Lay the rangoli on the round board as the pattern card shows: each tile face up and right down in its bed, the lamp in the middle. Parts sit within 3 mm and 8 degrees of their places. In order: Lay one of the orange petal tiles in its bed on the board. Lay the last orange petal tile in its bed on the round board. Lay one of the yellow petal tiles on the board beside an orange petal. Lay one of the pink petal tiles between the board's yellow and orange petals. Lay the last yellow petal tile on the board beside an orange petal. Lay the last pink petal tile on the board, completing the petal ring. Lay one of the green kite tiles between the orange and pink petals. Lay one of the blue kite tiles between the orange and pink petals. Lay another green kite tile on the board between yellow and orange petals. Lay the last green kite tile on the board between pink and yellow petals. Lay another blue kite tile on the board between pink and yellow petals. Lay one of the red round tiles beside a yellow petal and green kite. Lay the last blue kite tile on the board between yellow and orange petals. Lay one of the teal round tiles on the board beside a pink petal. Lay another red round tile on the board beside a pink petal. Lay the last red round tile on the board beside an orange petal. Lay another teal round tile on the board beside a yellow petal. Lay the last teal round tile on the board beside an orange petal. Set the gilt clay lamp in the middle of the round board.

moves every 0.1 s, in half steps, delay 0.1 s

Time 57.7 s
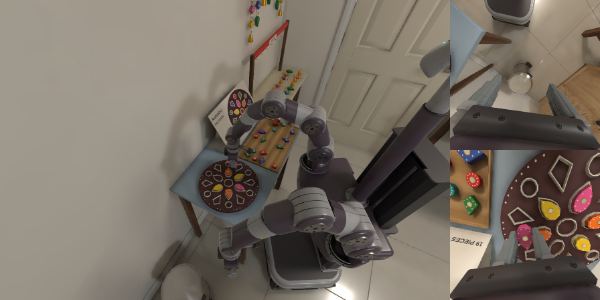C550 R500744428500600501483501401032e542632416 L496727303499600500502500400094e545621304

R421516439497544503500
R444516455499532502500
R467512475499518502500
R486506488499508502500
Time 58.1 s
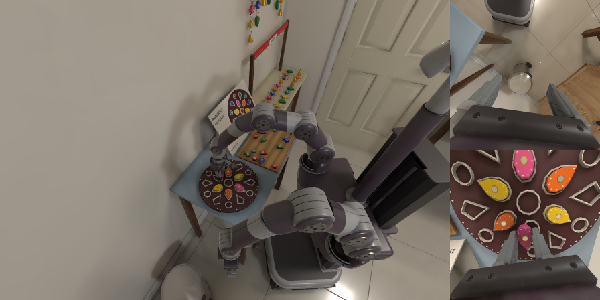C550 R482747415501600501451501413032e531642409 L496727303500600500502500400094e545621304

hold
hold
hold
R501508498
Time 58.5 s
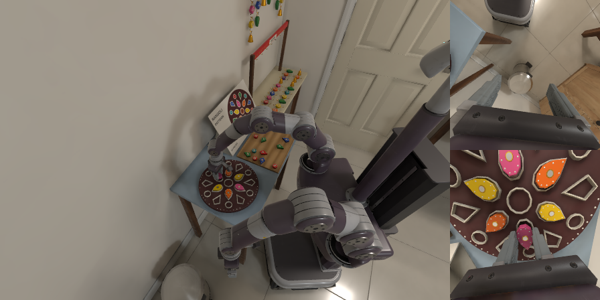C550 R481748414500600500449500414032e531642408 L496727303500600500502500400094e545621304

R501516498
R501518498
R502514501
R502510501
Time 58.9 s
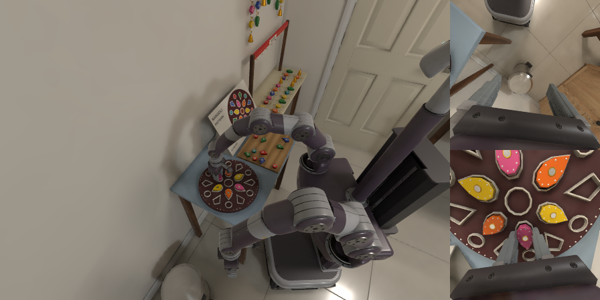C550 R481751414500600500450500414032e530644408 L496727303500600500502500400094e545621304

R503508500502500501514
R501504498502500501507
hold
hold
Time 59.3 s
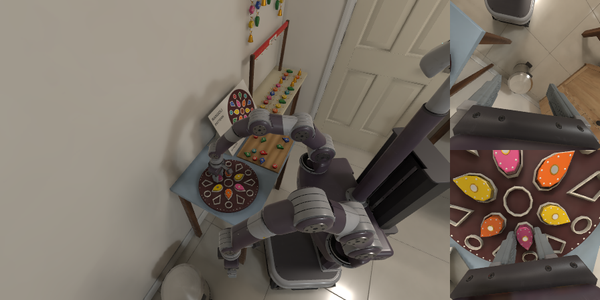C550 R481753414500600501450500414039e529645408 L496727303500600500502500400094e545621304

R503498500
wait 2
R503484500
R504470501
R515458507
R528456516500502500505
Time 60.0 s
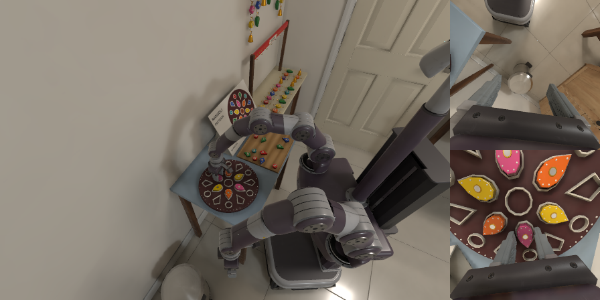C550 R481750414500600501450500414039e530643408 L496727303500600500502500400094e545621304

R552468531
R576484546498504499500
R594494556498504499500
R605498562500504500500
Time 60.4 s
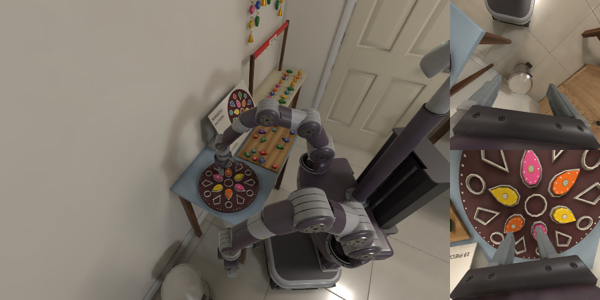C550 R491743420499600500448500415044e538634412 L496727303500600500502500400094e545621304

R609498566501504498500
R612498565501506498500
R611498564501506498500
R611500564
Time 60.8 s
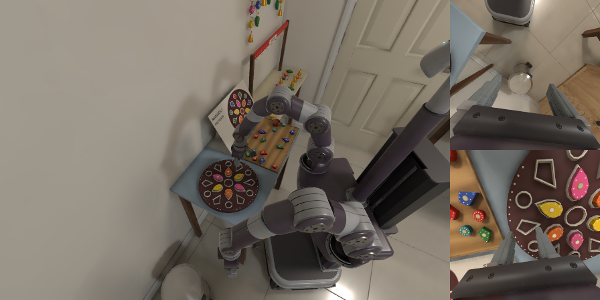C550 R517743435498600500445499417044e553626422 L496727303500600500502500400094e545621304

R612500565501504496500
R609500566503506497500e560492534 Le500498500
R611500564501506498500
R612498565501504498500
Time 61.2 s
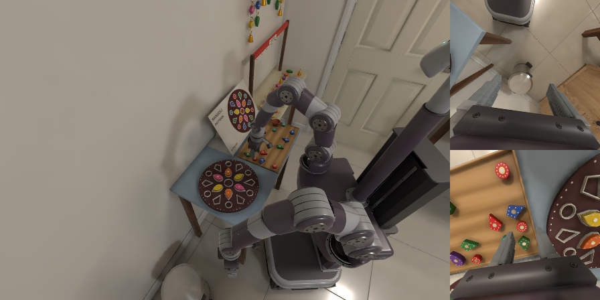C550 R537743448499600500442499418044e562624428 L496727303500600500502500400094e545621304

R614502567503504497500
R609508566503504497500
R603518558501504496500
R589522549501504496500
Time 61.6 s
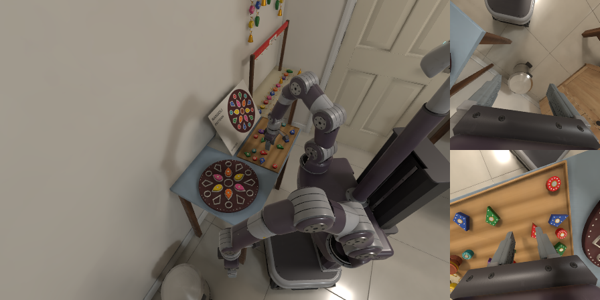C550 R560744462498600500440499420044e575623437 L496727303500600500502500400094e545621304

R566520537
R540516523503502497500
R518508510
hold
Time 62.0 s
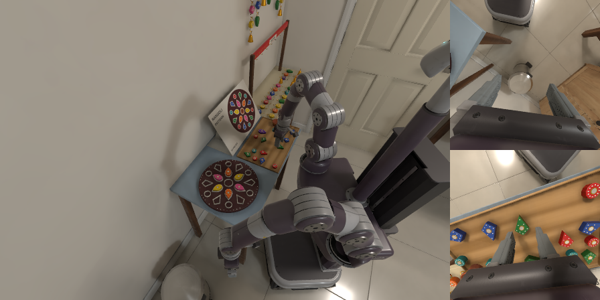C550 R573749470499600499439499421044e582627444 L496727303500600500502500400094e545621304

R503498500
hold
R503500500
R503508500
